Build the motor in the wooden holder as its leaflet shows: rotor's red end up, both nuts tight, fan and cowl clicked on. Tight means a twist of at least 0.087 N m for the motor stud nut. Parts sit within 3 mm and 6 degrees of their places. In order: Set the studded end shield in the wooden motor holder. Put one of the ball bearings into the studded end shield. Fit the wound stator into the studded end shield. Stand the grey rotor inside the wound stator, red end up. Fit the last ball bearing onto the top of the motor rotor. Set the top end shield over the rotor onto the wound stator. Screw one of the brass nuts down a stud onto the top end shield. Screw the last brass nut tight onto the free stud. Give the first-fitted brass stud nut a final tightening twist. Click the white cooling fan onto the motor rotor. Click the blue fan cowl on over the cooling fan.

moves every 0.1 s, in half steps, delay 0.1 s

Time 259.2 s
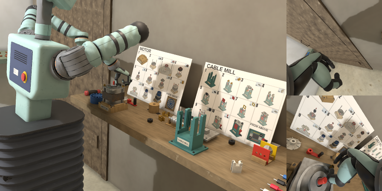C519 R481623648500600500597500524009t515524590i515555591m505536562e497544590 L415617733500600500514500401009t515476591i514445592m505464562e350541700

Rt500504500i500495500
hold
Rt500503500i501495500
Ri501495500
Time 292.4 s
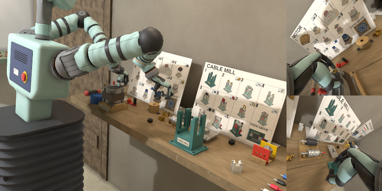C519 R529617585500600500598500479009t514524591i514555592m505536562e508542521 L480624649500600501446500416009t517476590i515446592m506463555e421543674

Li500501500m500500505
hold
Lt499500500
hold
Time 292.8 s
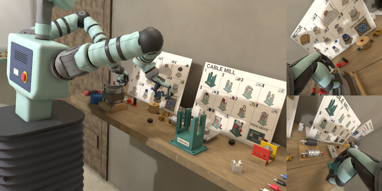C519 R529617584499600500598501479009t514524591i514555592m505536562e508542521 L480624649500600501446500416008t515476590i515446591m506464562e421543674

hold
L497498499500474500500
L496498500500446500500
L497496499500436500500
L497496499500436500500
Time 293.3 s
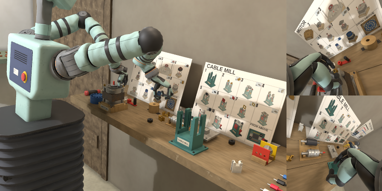C519 R529617585500600500598500479009t514524591i514555592m505536562e508542521 L480624649500600500464500407009t515476590i515446591m506464562e424543671

L496498500500436500500e526524474
L496498500500442500500
L496498500500464500500
hold
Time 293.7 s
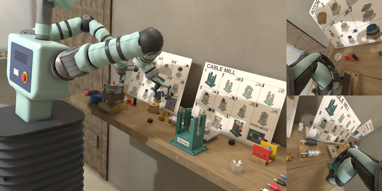C519 R529617584500600500598501479009t514524591i514555592m505536562e508542521 L480624649500600500511500401009t515476590i515446591m506464562e429547665

hold
hold
Lt500496500i501505500
hold
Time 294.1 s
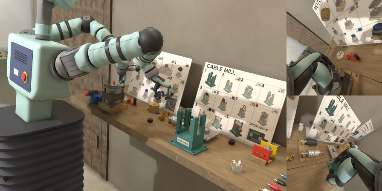C519 R529617585500600500598500479009t514524591i514555592m505536562e508542521 L480624649500600500516500401009t515476590i515446591m506464562e430547664

L497498499
Lt500498500i500505500
Lt500503500i500505500
Li500505500
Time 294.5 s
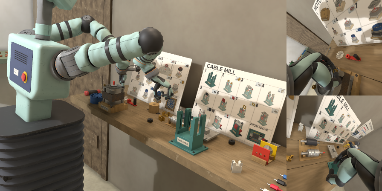C519 R529617584499600500598501479009t514524591i514555592m505536562e508542521 L480625649500600500516500401002t515472590i515451592m506464562e430547664

Lt501494497i502507496m500500499
Lt502485492i503513490m500500497
Lt503479488i505518485
Li504518485m500500497
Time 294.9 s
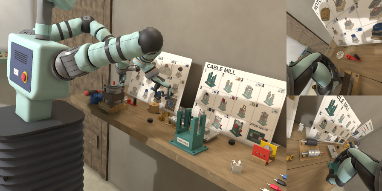C519 R529617585500600500598500479009t514524591i514555592m505536562e508542521 L480625649500600500516500401001t515472590i516454592m506463561e430547664

L497496499502516499500t503479487i505520484m500500497
L497496499500544500500i505520484
L498496501500564500500m500500497
L498496501499572498500
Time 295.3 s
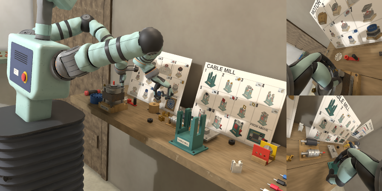C519 R529617584499600500598501479009t514524591i514555592m505536562e508542521 L480624649500600500501500400000t516471590i515453592m506463557e428546666

L500498500500572500500
L501498502500572500500i505521482m500500498
L500498500498554501500
L499498498498526501500
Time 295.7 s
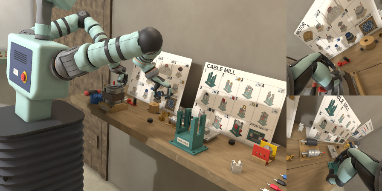C519 R528617585500600500598500479009t514524591i514555592m505536562e508543521 L480624649500600501448501414001t518471590i515453593m506463555e422542674

Lt498479486m500499499
hold
L497498499
hold
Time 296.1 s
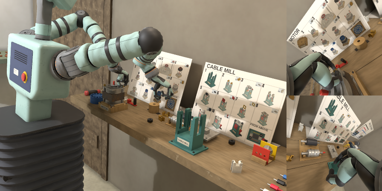C519 R529617585500600500598501479009t514524591i514555592m505536562e508543521 L480624649500600500439500421001t518471590i515453593m506463553e420542676

hold
Lt499489494i503512492
Lt501500500i500501500
Lt500501500i500499500
Lt500502500i500498500
Lt500503500i500498500
Lt500503500i500497500
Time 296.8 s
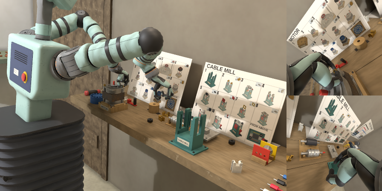C519 R529617584499600500598501479009t514524591i514555592m505536562e508542521 L480624649500600500439500421004t518473590i515451593m506462553e420542676

Lt498505500i499493499m500501503
Lt497502500i499495499m500500505
hold
Lt498499500m499500505
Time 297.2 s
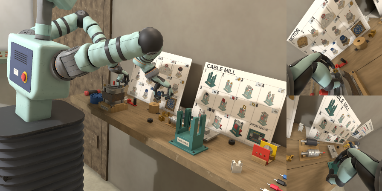C519 R529617585500600500598501479009t514524591i514555592m505536562e508542521 L480624649500600500439500421010t517477590i514445592m506463557e420542676

Lt498499500m499500504
Lt498499500m500501504
Lt498499500m500500502
hold
Lt498500500
L496498502502486499500i500501499e508508494
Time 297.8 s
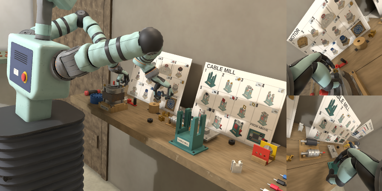C519 R529617584500600500598501479009t514524591i514555592m505536562e508542521 L480624649500600500439500421008t515475590i514445592m505463562e420542676

L496498502502458499500
L497498499500440500500t499501501i500501500
L497498497500434500500t500501501
L497498497500434500500t501501500
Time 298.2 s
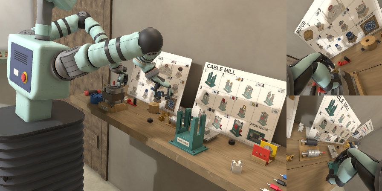C519 R529617585500600500598500479009t514524591i514555592m505536562e508543521 L480624649500600500462500407008t513475590i515445591m505463562e424544672

L497498499500434500500t501500500
L496498500500448500500
L496496500502476499500
L496496500
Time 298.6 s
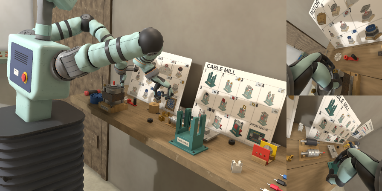C519 R529617584500600500598501479009t514524591i514555592m505536562e508543521 L480624649500600500508500400009t514476591i514446592m505463562e429546665

hold
hold
Lt501496500i501505500
hold
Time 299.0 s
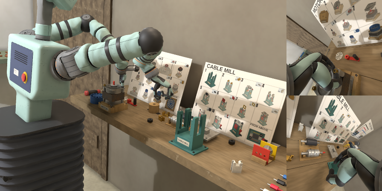C519 R529617585500600500598500479009t514524591i514555592m505536562e508543521 L480624649500600500511500401008t514475591i514446592m505463562e429546664

Li501506500
Lt500498500i500506500
Lt500503500i501505500
Lt500499499i501504498
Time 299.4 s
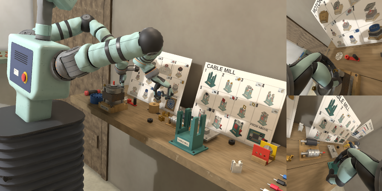C519 R529617584499600500598501479009t514524591i514555592m505536562e508543521 L480624649500600500511500401002t515472591i515452592m505463562e429546664

Lt501490494i502511492m500500498
Lt502482489i503517486m500500497
L497498499500516500500t502480488i503518485
L498496501500546500500t503479487i503520484m500500497
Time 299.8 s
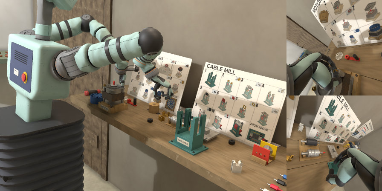C519 R529617585500600500598500479009t514524591i514555592m505536562e508543521 L480624649500600500511500401001t515472590i518454592m505463560e429546664

L498496501500566500500e476492536
L498498501500572500500m500500497
L498498501498572501500t502479486i505521483
L500498500498570501500
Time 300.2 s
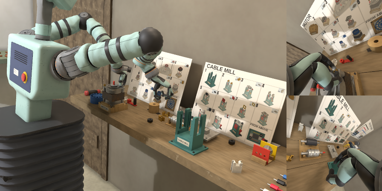C519 R528617585500600500598500479009t514524591i514555592m505536562e508543521 L480624649500600501468501405001t517472591i515453592m505463557e425544671

L500498500500554500500m500500498
L497498499500526500500
hold
Lt498479486m500499498
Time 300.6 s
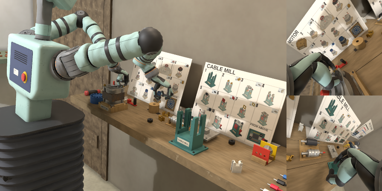C519 R529617585499600500598501479009t514524591i514555592m505536562e508543521 L480624649500600500435500424001t519472591i515453592m505463555e419543677

L497498499500500500500
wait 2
Lt499489493i503512492
Lt501500500i500501500
Lt500501500i500499500
Lt500502500i500498500
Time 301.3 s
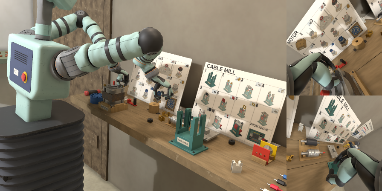C519 R529617585500600500598501479009t514524591i514555592m505536562e508543521 L480624649500600500434500425002t519472591i515453593m505462553e419543677

Lt500503500i500498500
Lt500503500i500497500
Lt498505500i499493499m500501504
Lt497502500i499495499m500501506
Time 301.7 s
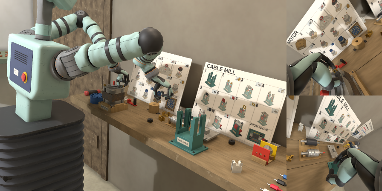C519 R529617584500600500598501479009t514524591i514555592m505536562e508543521 L480624649500600500434500424006t519475591i515449593m505462553e419543677

Lt497500500m500501506
L497498499t497499500m500500505
Lt497499500m500500504
hold
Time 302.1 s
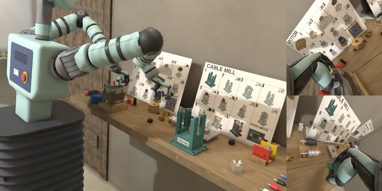C519 R529617584499600500598501479009t514524591i514555592m505536562e508543521 L480624649500600500435500424009t516476590i514445592m505463560e419543677

Lt497500500
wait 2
L496488502
L496474502
L496456502
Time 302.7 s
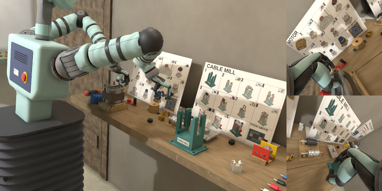C519 R529617584499600500598501479009t514524591i514555592m505536562e508543521 L480624649500600500435500424008t514475590i514445592m505463562e419542677

L497444499t501500501
L497452499
L497468499
L498482501t501500500
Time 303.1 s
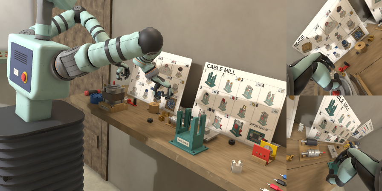C519 R529617585500600500598500479009t514524591i514555592m505536562e508543521 L480614649500600500435500424008t514475591i514445592m505463562e416536677

hold
hold
hold
L493496499500484500500t500501500
